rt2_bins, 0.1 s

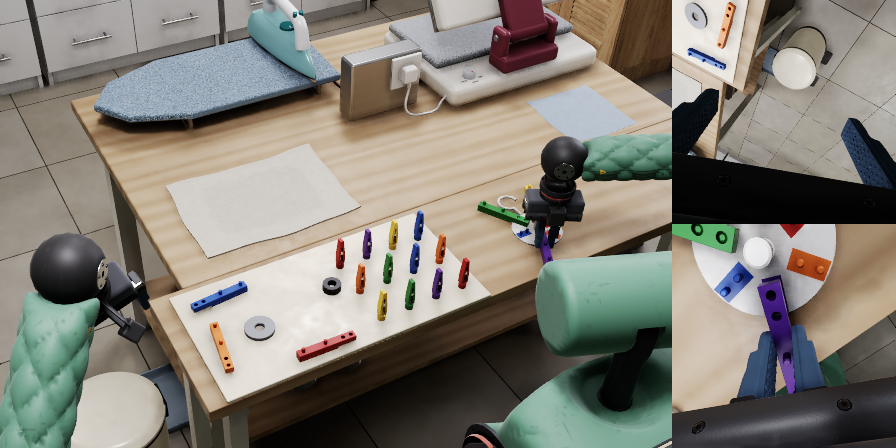R 613 -330 30, 0 0 -100, -40 -91 0, 15. L 454 567 295, 37 -17 -91, -23 94 -26, 110. Base. Camera -440 630 1214, 69 -32 -65, -40 -92 3

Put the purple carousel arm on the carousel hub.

0 128 128 126 128 128 128 255 128 128 128 128 128 128 0 128 128 128
